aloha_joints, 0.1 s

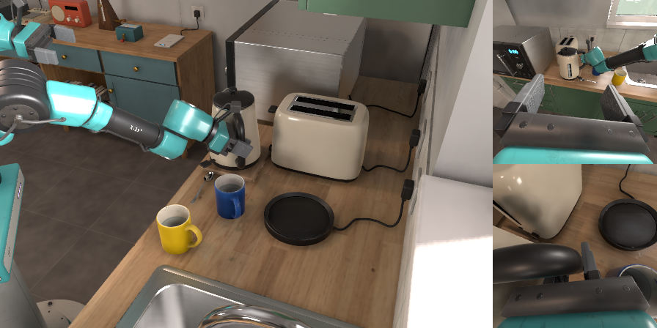R joints -1 41 96 -126 26 -66, 835 -238 131, 81 -16 -56, -15 -99 6, 23. L joints -45 -7 129 61 -25 99, 416 45 370, 88 -44 -16, -46 -86 -20, 94. Camera 552 -1151 787, 24 77 -60, 95 -31 -1
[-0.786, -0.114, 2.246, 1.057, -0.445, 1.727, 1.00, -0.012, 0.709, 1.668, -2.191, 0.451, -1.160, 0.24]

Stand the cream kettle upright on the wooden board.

[-0.786, -0.114, 2.246, 1.057, -0.445, 1.727, 1.00, -0.004, 0.709, 1.672, -2.228, 0.434, -1.106, 0.00]
